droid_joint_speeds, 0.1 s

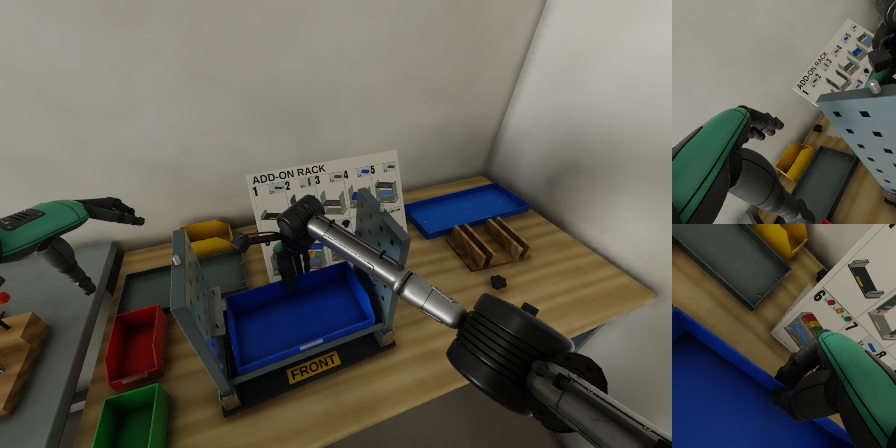R joints 54 -2 -59 61 35 -75 26, 515 101 118, -26 -8 -96, 86 43 -27, 0, tips 15 37 124, 20 52 126, 4 51 124, -13 49 121, -27 49 109. L joints -5 29 33 131 59 -78 -15, 421 344 314, 36 -11 -93, -88 29 -38, 96, tips 15 12 123, 21 -106 124, 4 -106 125, -13 -107 122, -28 -104 102. Torso joints 365. Base. Head 0 38. Camera 98 0 634, 77 0 -64, 0 -100 0

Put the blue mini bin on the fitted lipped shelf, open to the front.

[0.06, 0.03, -0.10, -0.01, 0.09, 0.04, 0.05, 0.99, 0.000, 0.000, 0.000, 0.000, 0.000, 0.000, 0.000, 0.000, 0.000, -0.001, 0.010, 0.001, 0.000, 0.010, 0.000, 0.00, 0.00, 0.00, 0.00, 0.00, 0.00, 0.00, 0.00, 0.000, 0.000, 0.000, 0.000, 0.000, 0.000, 0.000, 0.000, 0.000, 0.000, 0.000, 0.000, 0.000, 0.000, 0.000, -0.001, 0.000, 0.000, 0.00, 0.00, 0.00]
